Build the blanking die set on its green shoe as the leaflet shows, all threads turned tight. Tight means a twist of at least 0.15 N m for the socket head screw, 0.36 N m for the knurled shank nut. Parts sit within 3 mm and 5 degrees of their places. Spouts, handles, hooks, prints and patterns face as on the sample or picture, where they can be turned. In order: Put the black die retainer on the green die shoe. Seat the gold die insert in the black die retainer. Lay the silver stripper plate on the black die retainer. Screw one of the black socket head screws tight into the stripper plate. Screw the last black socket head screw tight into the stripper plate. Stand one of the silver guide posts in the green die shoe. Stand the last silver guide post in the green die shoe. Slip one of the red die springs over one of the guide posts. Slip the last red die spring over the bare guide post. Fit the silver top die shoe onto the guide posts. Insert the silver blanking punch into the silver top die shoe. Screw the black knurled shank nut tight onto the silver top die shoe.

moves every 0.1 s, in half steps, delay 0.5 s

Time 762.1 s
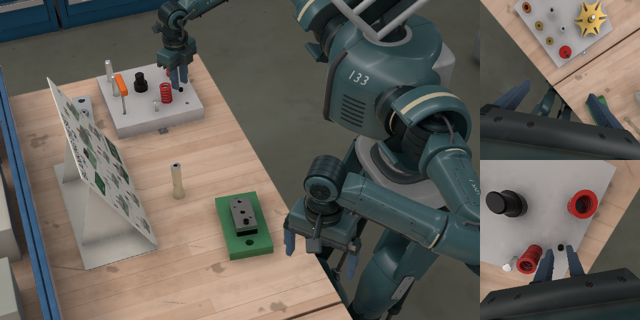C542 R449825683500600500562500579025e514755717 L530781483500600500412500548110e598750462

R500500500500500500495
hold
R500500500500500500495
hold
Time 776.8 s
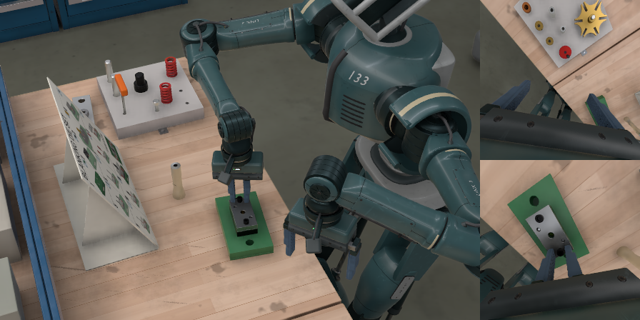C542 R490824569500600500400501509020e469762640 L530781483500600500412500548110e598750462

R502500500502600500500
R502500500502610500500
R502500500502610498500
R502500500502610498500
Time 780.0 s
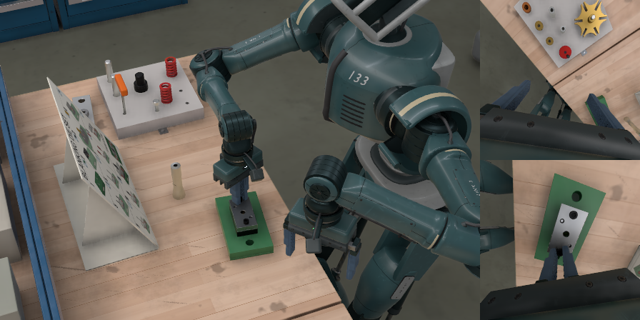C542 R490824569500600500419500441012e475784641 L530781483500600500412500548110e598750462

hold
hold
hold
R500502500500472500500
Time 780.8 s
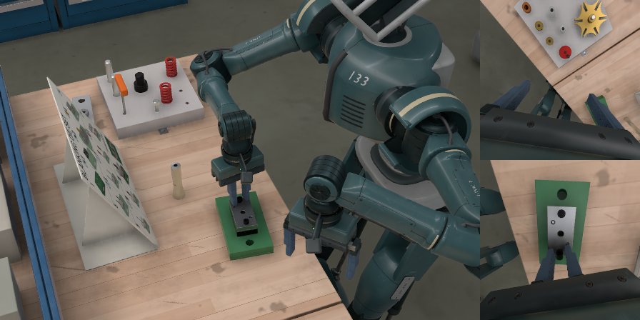C542 R490824569500600500411500455021e475784641 L530781483500600500412500548110e597751462

R500500500498388500500
R500500500500388500500
R500500500500388500500
R500500500498388500500
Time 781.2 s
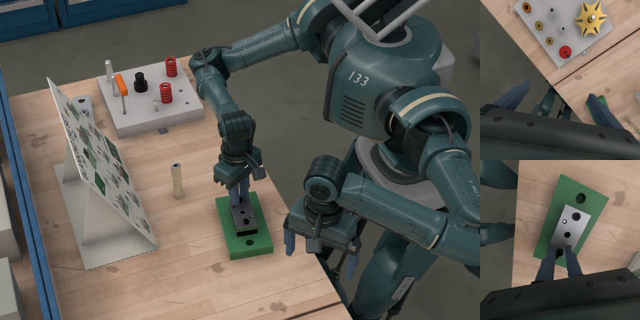C542 R490824569501600500439500421021e473782641 L530781483500600500412500548110e597751462

R500500500498388500500
R500500500498388500500
R500500500498386500500
R500500502498388502500
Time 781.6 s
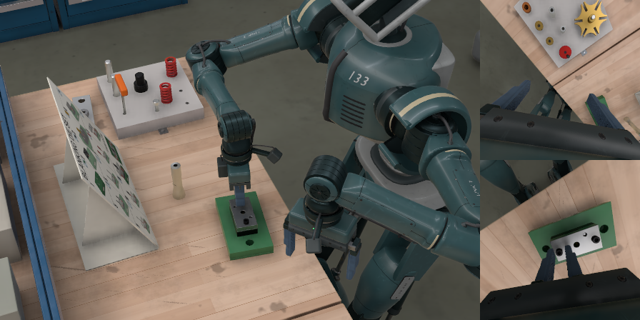C542 R490824569500600500517500401021e472777641 L530781483500600500412500548110e597751462

R500500500498388502500
R500500500498388500500
R500500500498388500500
R500500500500388500500
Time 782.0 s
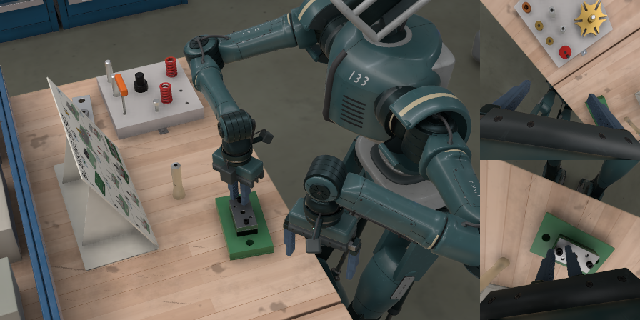C542 R490824569501600500584499446021e471773641 L530781483500600500412500548110e597751462

R500500500500388500500
R500500500498388500500
R500500500498388500500
R500500500498388500500
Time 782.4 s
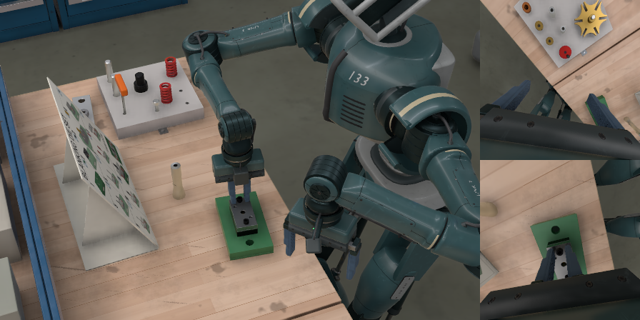C542 R490824569500600500596500527021e470770641 L530781483500600500412500548110e597751462

R500500500498388500500
R500500500498388502500
R500500500498388502500
R500500500500388500500
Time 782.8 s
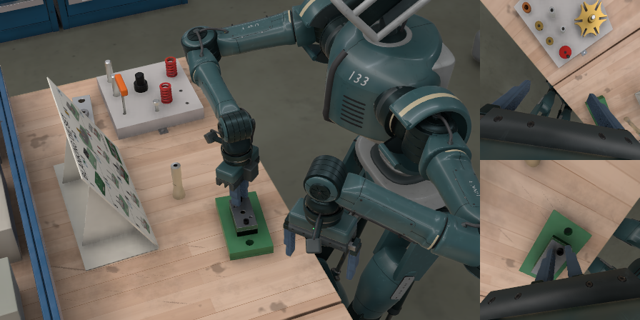C542 R490824569501600500546500589021e470767641 L530781483500600500412500548110e597751462

R500500500500388500500
R500500500498388500500
R500500500498388500500
R500500500500416500500
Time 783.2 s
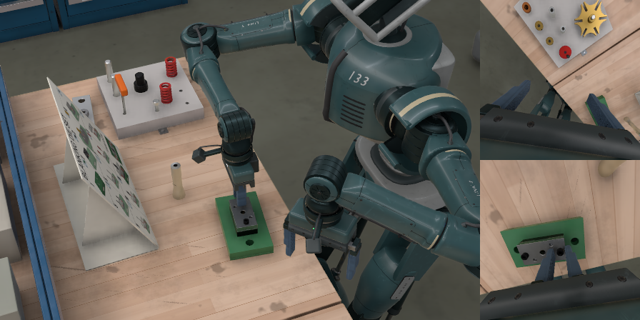C542 R490824569500600499465501594021e469765641 L530781483500600500412500548110e597751462

R500500500500460500500
hold
R500500500500500502479
R500500500
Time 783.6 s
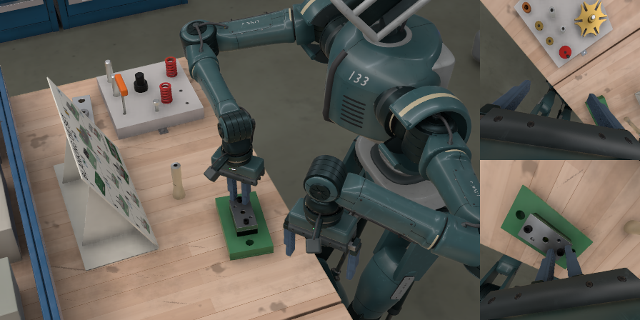C542 R490824569501600500407501537021e469763641 L530781483500600500412500548110e597751462

hold
hold
hold
R500500500500528498500
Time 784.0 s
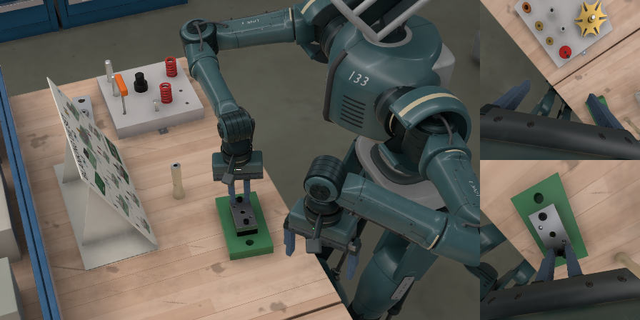C542 R490824569501600500400501500021e469762640 L530781483500600500412500548110e597751462

R500500500500572498500
R500500500500602500500
R500500500502610498500
R502500500502610498500
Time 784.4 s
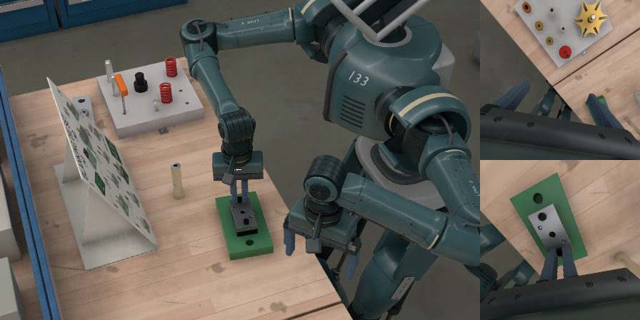C542 R490824569500600500400500500011e469762640 L530781483500600500412500548110e597751462

R502500500502610498500
R502500500502610498500
R502500500502610498500
R502500500502610498500
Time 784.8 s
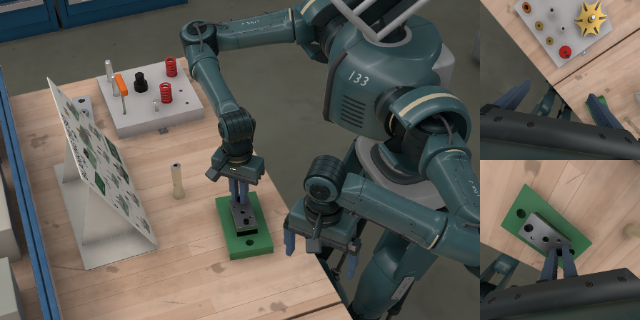C542 R489824569500600500420500561011e469764641 L530781483500600500412500548110e597751462

R502500500502610498500
R502500500502610498500
R502500500502610498500e502506498
R502500498502610498500
